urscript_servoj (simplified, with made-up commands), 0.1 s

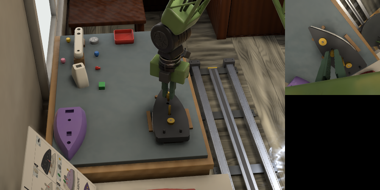R joints -3 31 124 0 25 75, 689 31 72, 0 0 -100, -95 -31 0, 12. Torso joints 586. Base. Camera -36 906 1054, 53 -55 -65, -72 -69 0
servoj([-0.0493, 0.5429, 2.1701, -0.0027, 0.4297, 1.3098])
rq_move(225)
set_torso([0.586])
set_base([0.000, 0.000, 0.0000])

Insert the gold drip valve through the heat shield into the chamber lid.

servoj([-0.0497, 0.5521, 2.1718, 0.0076, 0.4202, 1.3008])
rq_move(237)
